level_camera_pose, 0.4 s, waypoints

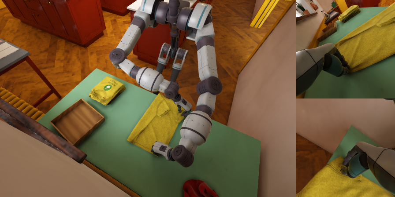R 289 948 543, 0 100 -1, 87 -1 -49, 8, tips 22 43 153, 30 73 155, 6 70 155. L 98 952 241, 0 100 -1, 88 0 -48, 0, tips 21 -49 154, 30 -61 154, 5 -63 154. Base. Camera 974, 2 82 58, 100 -2 0
R572737386500600499587499451008t500500500i500500500m500500500 L524738310500600499588500452000t500500500i500500500m500500500 B500500500

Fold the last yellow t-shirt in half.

R573737385500600499587499451000t500508500i500492500m500491499 L524739310499600500588500452000t503476491i499512495m501505498
